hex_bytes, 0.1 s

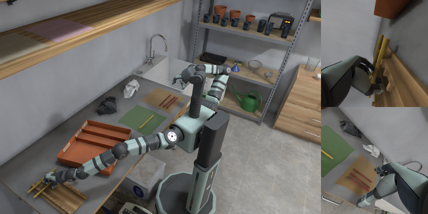R 164 934 1442, -1 100 0, -73 -1 68, 81, tips 13 -10 103, 18 89 104, 3 90 105, -11 90 102. L -607 1166 728, -50 83 -25, 80 34 -49, 13, tips 14 -21 90, 15 -57 92, 6 -37 62, -8 -34 55. Base. Camera 2039, 2 62 78, 100 -3 0

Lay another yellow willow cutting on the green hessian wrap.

8008008008008008000008008008008008008008008008008008008007F97FF8057F87F180BD62800800800800800800800800800800800800800800800
